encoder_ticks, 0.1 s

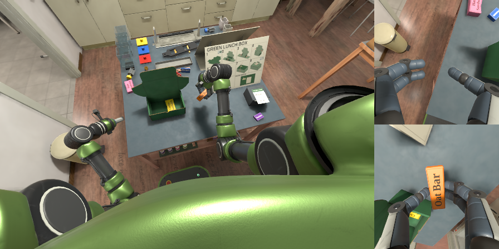R joints 8 11 108 25 -87 145, 563 -243 128, 0 0 -100, -84 -54 0, 26, tips 0 -21 145, 12 22 146, -12 22 147. L joints 23 -10 127 44 -90 79, 494 300 143, 55 15 -83, 24 -97 -2, 40, tips 0 29 130, 12 -28 131, -12 -28 131. Torso joints 578. Base. Camera 91 -15 821, 39 -10 -91, -26 -97 0
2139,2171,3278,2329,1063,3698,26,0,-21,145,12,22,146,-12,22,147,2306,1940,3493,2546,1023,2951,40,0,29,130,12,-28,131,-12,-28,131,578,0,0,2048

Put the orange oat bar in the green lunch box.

2036,2188,3285,2294,1065,3761,11,0,-14,143,12,17,145,-12,16,145,2306,1940,3493,2546,1023,2950,40,0,30,129,12,-28,131,-12,-28,131,578,0,0,2048
